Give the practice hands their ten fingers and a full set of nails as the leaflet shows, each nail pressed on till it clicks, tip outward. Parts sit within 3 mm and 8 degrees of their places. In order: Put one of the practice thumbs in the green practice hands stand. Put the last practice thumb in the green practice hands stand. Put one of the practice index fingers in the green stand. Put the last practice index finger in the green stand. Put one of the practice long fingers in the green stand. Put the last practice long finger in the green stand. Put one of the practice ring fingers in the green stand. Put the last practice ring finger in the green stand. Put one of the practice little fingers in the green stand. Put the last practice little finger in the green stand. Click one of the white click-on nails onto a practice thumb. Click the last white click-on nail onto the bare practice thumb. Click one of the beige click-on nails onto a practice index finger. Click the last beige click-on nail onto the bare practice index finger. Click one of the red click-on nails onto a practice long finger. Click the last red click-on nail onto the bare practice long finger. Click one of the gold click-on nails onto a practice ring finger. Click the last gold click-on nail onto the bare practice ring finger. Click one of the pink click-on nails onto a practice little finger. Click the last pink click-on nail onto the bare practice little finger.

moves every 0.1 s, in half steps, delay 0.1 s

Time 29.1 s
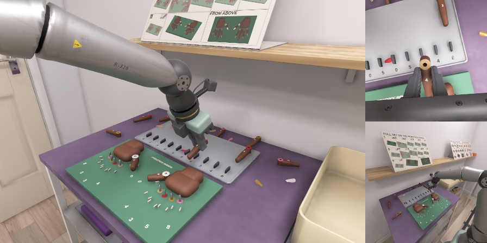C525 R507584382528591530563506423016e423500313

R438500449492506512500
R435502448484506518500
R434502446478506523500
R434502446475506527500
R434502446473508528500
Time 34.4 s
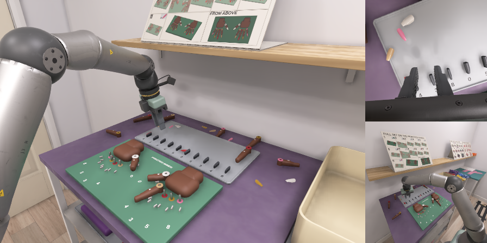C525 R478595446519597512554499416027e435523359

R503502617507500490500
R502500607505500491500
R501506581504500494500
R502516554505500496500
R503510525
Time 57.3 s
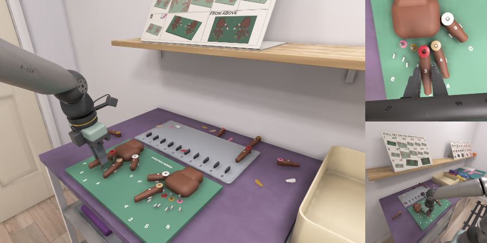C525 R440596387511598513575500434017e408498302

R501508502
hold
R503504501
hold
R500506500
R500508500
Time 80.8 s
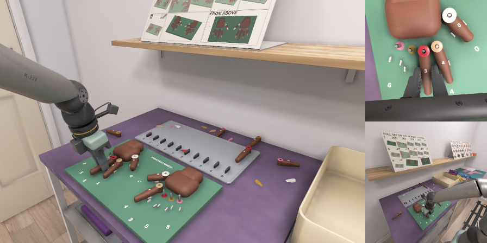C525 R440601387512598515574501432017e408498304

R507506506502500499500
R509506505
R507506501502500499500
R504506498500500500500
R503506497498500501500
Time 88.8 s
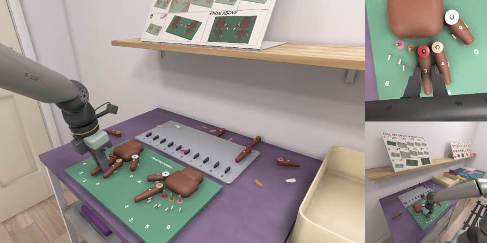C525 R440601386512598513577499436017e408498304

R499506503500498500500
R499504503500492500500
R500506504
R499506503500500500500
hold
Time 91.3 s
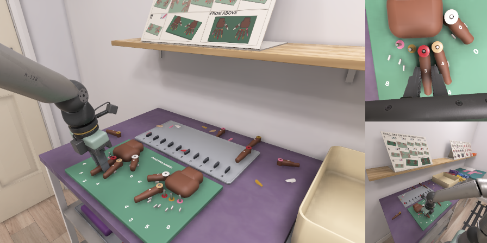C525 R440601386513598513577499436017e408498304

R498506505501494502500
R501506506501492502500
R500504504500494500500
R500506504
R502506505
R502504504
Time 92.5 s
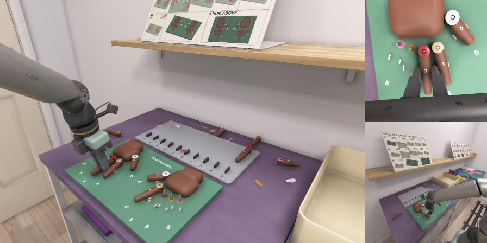C525 R440601386512598514579500438017e408498303

R497506499
hold
R495506498
R494506501
hold
hold
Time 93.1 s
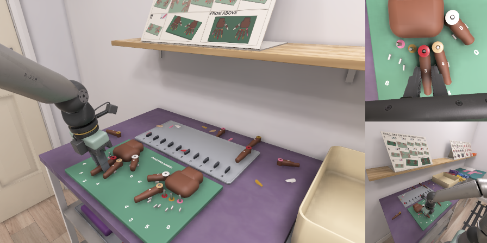C525 R440601386513598514578499438017e408498303

R494504501498500501515
R494504501498502501505
hold
R500502500501500502500
hold
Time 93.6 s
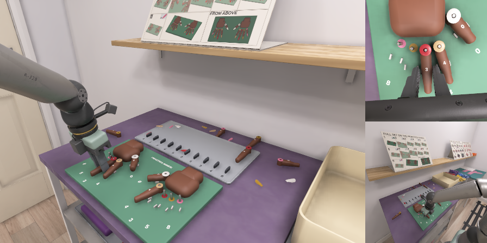C525 R440601386512598514578499437022e408498304

hold
R497480497
R502458495
R547458503498500501500
R599474515495502504506
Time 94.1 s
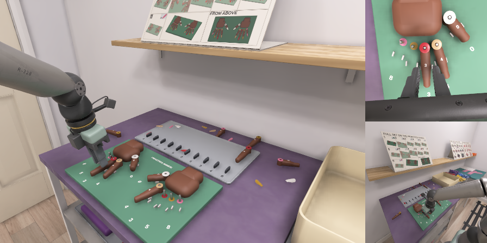C525 R447593387511599512578499437026e408498302

R622490517496502506500
R621498516495502504500
R621502516495502502500
R621502516497502503500
R623500515497504503500
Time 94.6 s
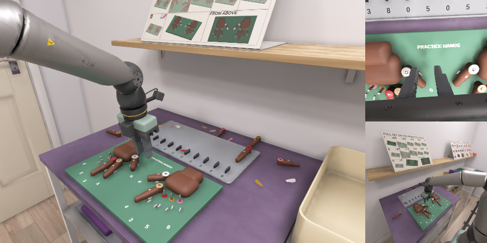C525 R477593391507599509577500436028e422501319

R621500516495504504500
R614502514
R606504511496502502500
R586508510496502502500
R570512510
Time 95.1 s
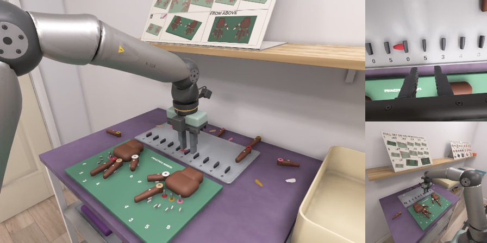C525 R507594395504600504575500434028e441510334

R578518508498502501500
R591526512497502503500
R586526511497502503500
R572516509496502502500
R572508509
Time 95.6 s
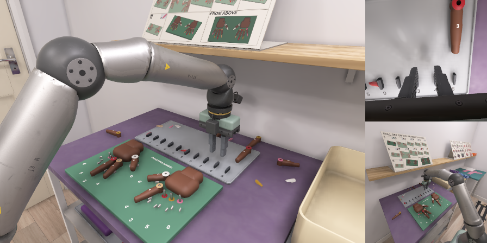C525 R529599397501600501574500433028e458523343

R579504510498500501500
R572498509499502503500
R556496508499502503500
R530496504
hold
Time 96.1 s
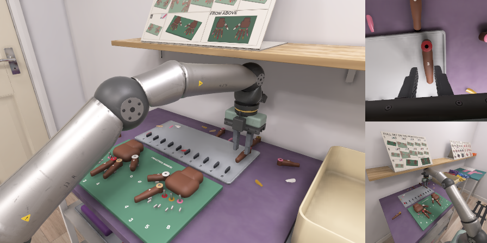C525 R545599399499600500573501432028e471539348

hold
hold
hold
hold
R503510501499500498500
R504518500499498498500
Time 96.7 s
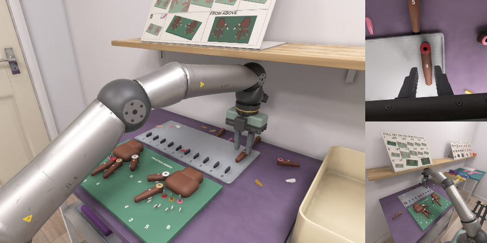C525 R546599400500600500573500432028e471539348

R504522500
R502518499
R500510500
R500502500
hold
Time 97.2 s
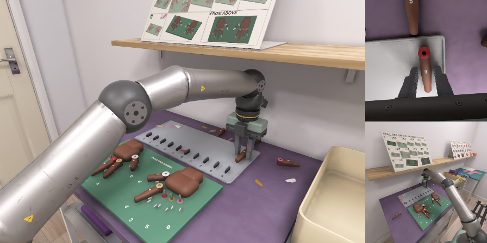C525 R546603400500600499574500433028e472540349

R500500500500500500473
hold
hold
hold
R500490500
R500472500
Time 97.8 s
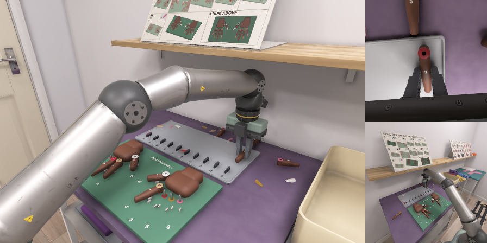C525 R546602400500600499574500433017e472540349

R487470491
R461484472
R442496458
R435496453500502500500
R437492454
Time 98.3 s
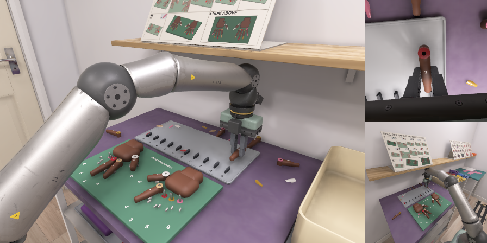C525 R537598393500600500574500433017e461525342

R438482455
R442472458
R445458461
R448462462
R444478459
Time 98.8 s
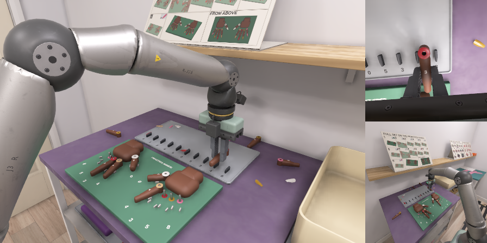C525 R519590380501600500573499432017e446511331

R438490455498502501500
R436496454
R437498454
R437500454
R436500454
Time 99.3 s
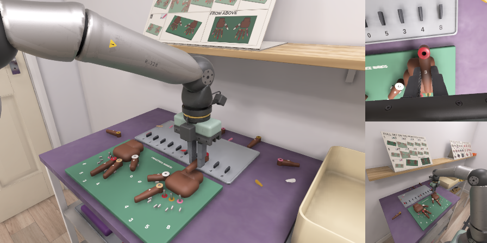C525 R502589367501600499573499431017e431502319

R436498454500502500500
R437498454
R437500454
R439502457
R443504462
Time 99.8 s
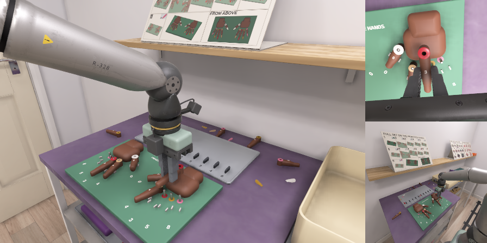C525 R484589354501600500572499431017e415498305

R458516471
R483530486
R497530497
hold
R500502500
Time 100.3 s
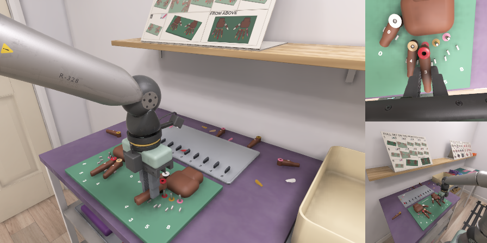C525 R479595350500600499572499431017e412498303

hold
hold
R502500499
R503502497
R501506497
R500506500
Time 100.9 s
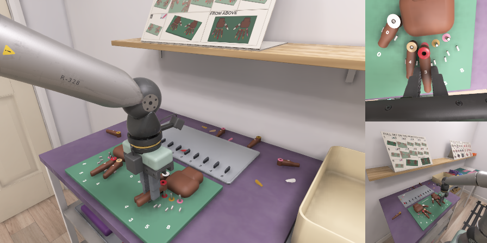C525 R479595350501600499572499431017e412498303

R501506502
R503504501
hold
R500502500
R500506500
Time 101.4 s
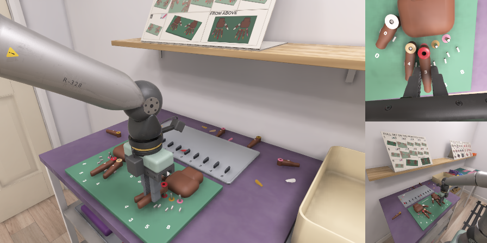C525 R480596350501600499572499431017e413498303

R500508500
R500510500
R500510500
R500510500
R500510500
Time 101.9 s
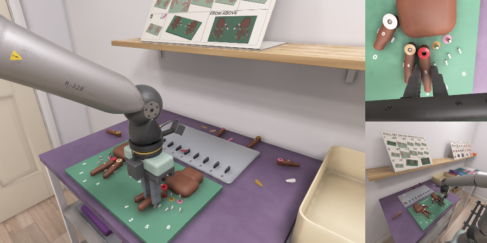C525 R480599350501600499572499431017e414498304

R500508500
R498506501501504502500
R498504501
R500502500500502500500
hold
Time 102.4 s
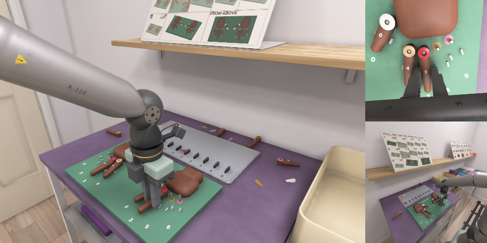C525 R479601350500600500571500429017e415498305

hold
R500500500500500500515
R500500500500500500504
hold
hold
R500488500
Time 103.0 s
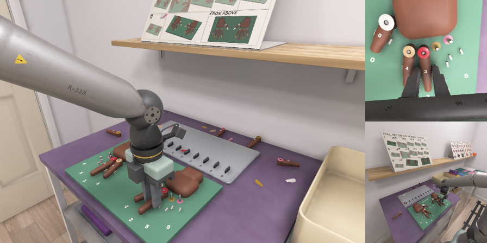C525 R479601350500600500571500429021e415498305

R498464501
R519456518501500497500
R556466547505500496500
R583484568506500495506
R594494576507502492500
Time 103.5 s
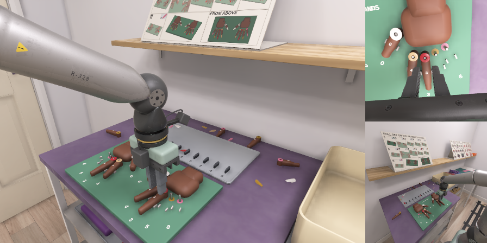C525 R487592357502600502571500429021e420499310

R597498579507502492500
R597500579507500492500
R597502579509500491500
R598502581508500490500
R598504581508500490500
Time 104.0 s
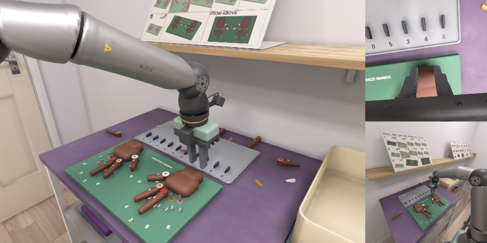C525 R514592379509599509570500429027e440507327

R593512581509502491500
R594520578509502491500
R592522577509500491500
R582518570509500491500
R567512555507500492500
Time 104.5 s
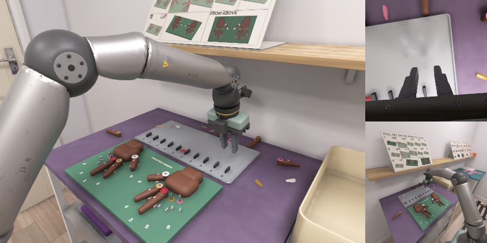C525 R541596403517597516570500428027e459523341

R560502550506500493500
R563494553506500493500
R559498548506500495500
R544506535505502496500
R528510523
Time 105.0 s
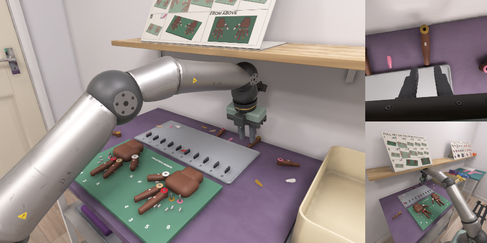C525 R555596414521596520569500428027e471540350

R511506510501500497500
hold
hold
hold
R505516506
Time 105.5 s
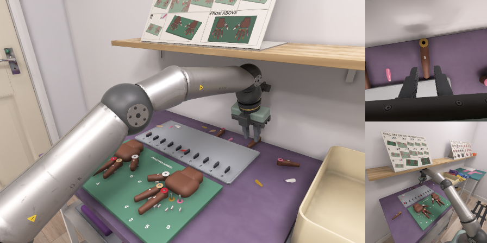C525 R558597416522595521569500428027e472542351

R509532511
R509536509
R507524506
R504514505
R503506501502500499474
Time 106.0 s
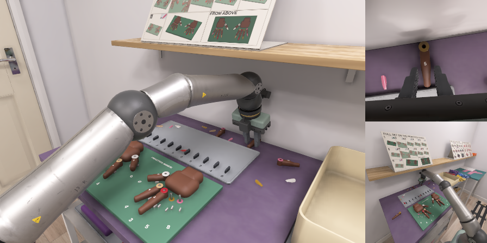C525 R560604418522595521569500428027e474547353

hold
hold
hold
R500494500
R500472500
